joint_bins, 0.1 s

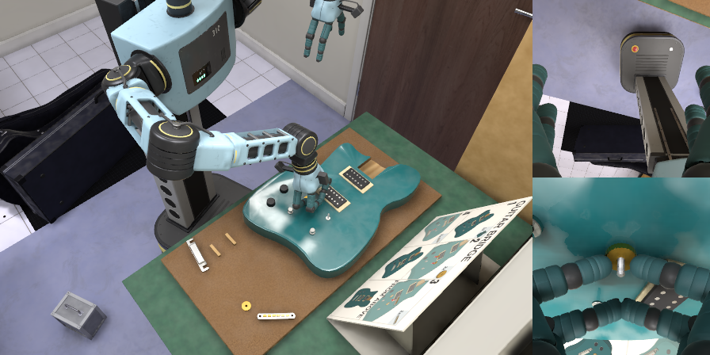R joints 106 31 -121 102 -96 59 161, 513 -111 63, 26 1 -97, -4 100 0, 11, tips 19 -14 110, 19 14 109, -19 5 107, -19 -5 107. L joints 141 61 -110 123 -57 98 -30, 350 217 300, 0 0 -100, 0 -100 0, 112, tips 19 66 131, 19 -66 131, -19 -66 131, -19 66 131. Torso joints 698. Base. Camera 765 -708 1016, -34 50 -80, 85 53 -3

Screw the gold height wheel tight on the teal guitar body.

128 128 128 128 128 128 128 0 128 128 128 128 128 128 128 128 128 128 128 128 128 128 128 128 128 128 128 255 128 128 128 128 128 128 128 128 128 128 128 128 128 128 128 128
